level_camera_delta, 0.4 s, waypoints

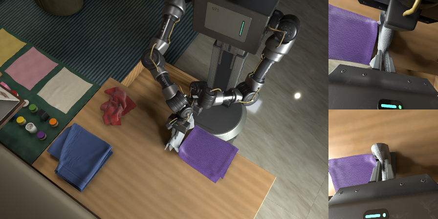R 15 1549 635, -20 93 -31, -84 0 55, 10. L 77 1550 730, -29 85 -44, -84 -1 55, 9. Base. Camera 2482, -2 89 46, 100 3 0

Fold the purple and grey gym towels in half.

R533483489500500500495 L535483489499500500497 B500500500
